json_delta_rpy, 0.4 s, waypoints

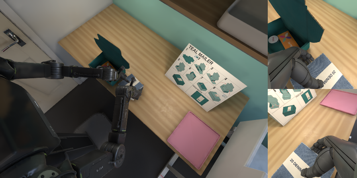R 529 -41 945, 38 58 -72, 28 -81 -51, 55, tips 13 6 105, 17 73 105, 3 74 106, -10 73 102, -23 75 92. L 528 45 945, 38 -58 -72, -27 -82 51, 55, tips 12 -6 105, 18 -73 106, 4 -73 105, -10 -73 102, -23 -74 92. Base. Camera 322 -255 1736, 23 25 -94, 75 -66 1

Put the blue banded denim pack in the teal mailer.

{"right": {"position": {"x": -0.1, "y": 2.8, "z": 1.2}, "rotation": {"roll": 0.6, "pitch": -0.2, "yaw": 0.2}, "grip": 0.50, "thumb": {"thumb_x": 0.1, "thumb_y": -0.1, "thumb_z": 0.0}, "index": {"index_x": 0.3, "index_y": -0.9, "index_z": 0.1}, "middle": {"middle_x": 0.1, "middle_y": -11.0, "middle_z": -2.0}, "ring": {"ring_x": -0.5, "ring_y": 0.2, "ring_z": 0.1}, "little": {"little_x": -0.3, "little_y": 0.3, "little_z": -0.2}}, "left": {"position": {"x": -0.2, "y": -3.8, "z": 1.1}, "rotation": {"roll": -0.5, "pitch": -0.1, "yaw": -0.2}, "grip": 0.50, "thumb": {"thumb_x": -0.1, "thumb_y": -0.6, "thumb_z": 0.0}, "index": {"index_x": 0.0, "index_y": 0.8, "index_z": 0.2}, "middle": {"middle_x": 0.0, "middle_y": 11.1, "middle_z": -1.4}, "ring": {"ring_x": 0.0, "ring_y": 0.1, "ring_z": 0.1}, "little": {"little_x": -0.2, "little_y": -1.4, "little_z": 0.3}}, "base": {"forward": -1.9, "left": 3.7, "turn_left": 0.2}}
